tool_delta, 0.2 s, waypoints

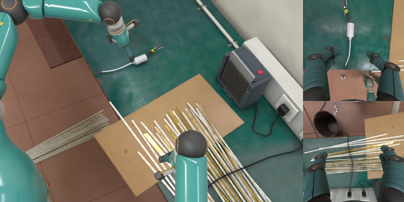R 144 998 344, 0 100 0, -49 0 87, 126, tips 0 -75 146, 12 74 147, -12 74 147. L -19 1091 868, 23 97 13, 49 0 -87, 60, tips 0 41 146, 12 -37 147, -12 -37 147. Camera 1215, 6 86 51, 100 -7 0

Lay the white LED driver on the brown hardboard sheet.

R500497500500500500500 L522500541500506500487t500496499i500503499m500503499
